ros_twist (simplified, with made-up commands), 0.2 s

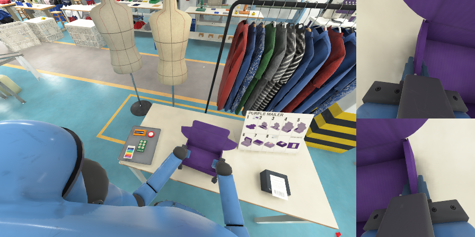R 482 -126 25, 51 -2 -86, -3 -100 0, 14. L 490 114 24, 50 -1 -86, -3 -100 0, 13. Camera 93 25 882, 60 21 -77, 33 -94 0

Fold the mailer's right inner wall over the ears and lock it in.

right_twist: {linear: {x: 0.001, y: 0.001, z: 0.031}, angular: {x: 0.01, y: -0.03, z: 0.01}}
right_gripper: {position: 0.030}
left_twist: {linear: {x: 0.001, y: -0.002, z: 0.025}, angular: {x: -0.01, y: 0.01, z: 0.00}}
left_gripper: {position: 0.030}
